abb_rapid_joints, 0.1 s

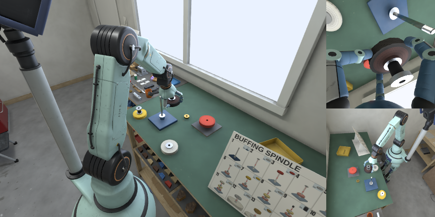R joints -15 15 114 1 28 -4, 490 134 223, 30 10 -95, 90 29 32, 83, tips 0 -26 133, 54 28 147, -54 28 147. Torso joints 318. Base. Camera -147 -400 824, 58 54 -61, 64 -76 -6
MoveAbsJ [-14.8,14.6,114.1,0.6,28.5,-3.8], vmax, fine, tool0;
g_MoveTo 82.7;
Set_thumb [0.0,-26.0,133.4];
Set_index [54.1,28.4,146.6];
Set_middle [-54.2,28.1,146.5];
Set_torso [317.9];
Set_base [0.0,0.0,0.0];

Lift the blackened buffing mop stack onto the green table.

MoveAbsJ [-15.1,15.6,116.1,-6.4,25.7,10.8], vmax, fine, tool0;
g_MoveTo 67.8;
Set_thumb [0.0,-24.3,132.1];
Set_index [38.2,23.3,146.5];
Set_middle [-37.0,21.9,146.6];
Set_base [-0.1,0.2,0.0];
